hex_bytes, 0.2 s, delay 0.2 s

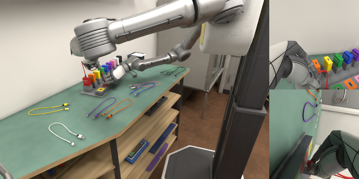R -214 494 1022, -86 47 18, -24 -8 -97, 0, tips 17 43 134, 17 60 136, 7 48 68, -11 47 60. L -241 375 985, 26 82 51, 89 0 -46, 0, tips 19 -48 123, 19 -58 125, 7 -48 68, -11 -47 60. Base. Camera 1373, -2 48 88, 100 4 0

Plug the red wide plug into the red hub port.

81C7F88177FA800807FFF80080080080080080080080080080080080080480080F800800800FFF800800800800800800800800800800800800800800800
